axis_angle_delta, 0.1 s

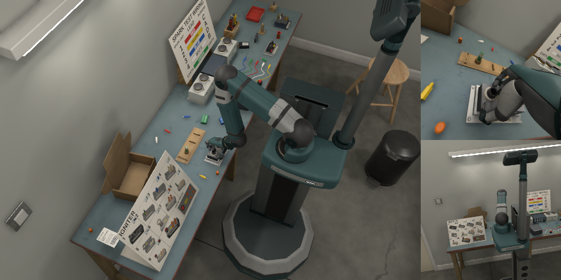R 4 -367 40, 16 -7 -98, -43 -90 0, 25, tips 15 19 106, 16 76 108, 6 44 68. Base. Camera 932 33 1614, -52 -23 -82, -40 91 0

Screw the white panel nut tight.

position: 0.0 0.1 0.0; rotation: 0.13 0.62 0.77 1.6; gripper: 3.1; thumb: 0.3 -0.3 0.0; index: -0.1 0.2 0.0; middle: 0.0 0.0 0.6
base: 0.0 0.0 0.0
